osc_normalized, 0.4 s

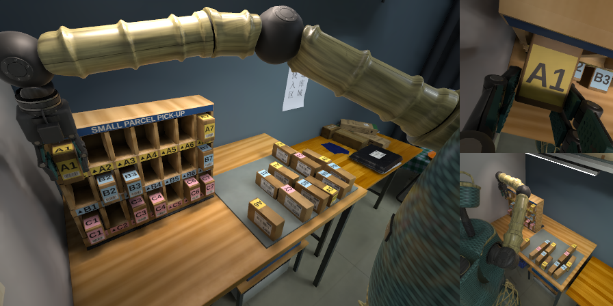R 819 317 348, 15 -5 -99, -29 -96 1, 47. Base. Camera 273 433 649, 51 -69 -51, -79 -61 4

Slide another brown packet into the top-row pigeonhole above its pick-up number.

[-0.169, 0.049, -0.002, -0.040, -0.137, 0.001, 0.15, 0.000, 0.000, 0.000]
